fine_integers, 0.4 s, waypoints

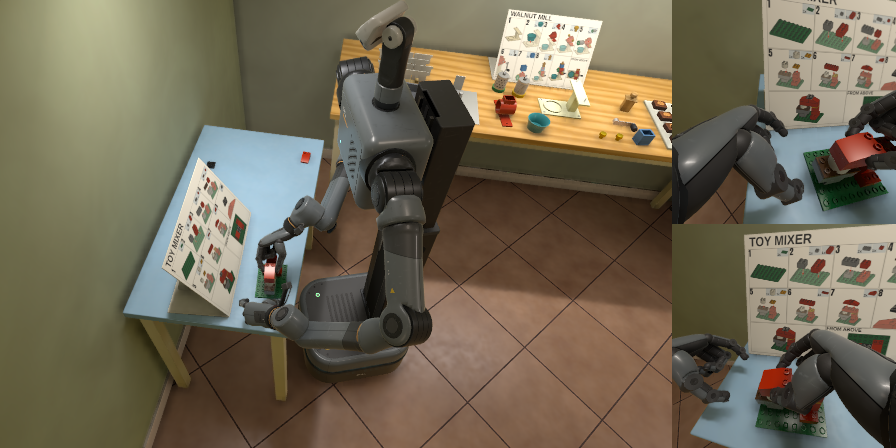R 358 85 103, 15 59 -79, 92 -37 -10, 13, tips 17 25 123, 25 66 124, 6 44 64, -14 43 56. L 400 184 66, -16 -62 -76, -99 12 12, 45, tips 17 -4 122, 27 -88 123, 6 -44 75, -13 -40 67. Base. Camera 399 868 1328, -18 -59 -79, -98 20 7
35834,8475,10327,-21973,-14307,-6492,1325,1747,2534,12327,2523,6579,12444,560,4439,6389,-1360,4323,5604,40016,18436,6566,17042,-18381,4926,4507,1684,-439,12156,2740,-8829,12307,560,-4362,7501,-1308,-3994,6660,0,0,0

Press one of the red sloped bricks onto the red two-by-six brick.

35734,8386,9819,-22004,-14340,-6384,1384,1770,2422,12330,2525,6710,12452,560,4437,6399,-1350,4328,5593,40127,18455,6526,17040,-18368,4912,4540,1695,-406,12211,2723,-8827,12310,560,-4361,7489,-1322,-3999,6601,0,-3,0
